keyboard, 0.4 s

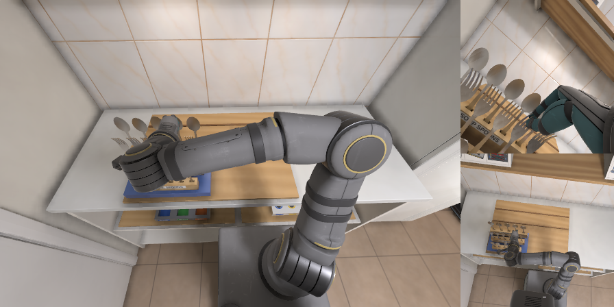R -153 365 335, -8 89 44, 7 -44 90, 0, tips 12 29 105, 14 42 105, 5 36 60. Base. Head -2 53. Camera 596, 0 80 60, 100 0 0

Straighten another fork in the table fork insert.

> f2
